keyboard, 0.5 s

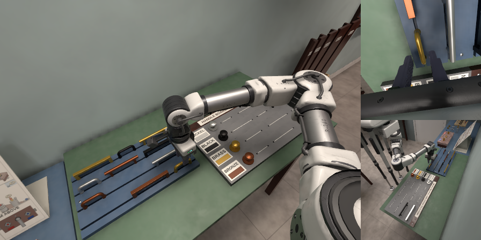R -37 530 336, 0 100 0, -54 0 84, 30. Base. Camera 613, -6 71 70, 100 8 0

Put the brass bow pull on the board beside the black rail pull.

> a3 f28
